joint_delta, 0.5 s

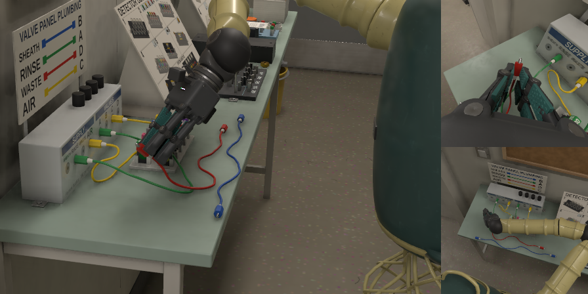R joints 108 26 76 128 55 52 -98, 601 172 104, 47 54 -70, 65 -75 -13, 13. Torso joints 539. Camera 295 1387 628, 14 -91 -38, -99 -17 4

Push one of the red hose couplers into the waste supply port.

R474552528371863477422487
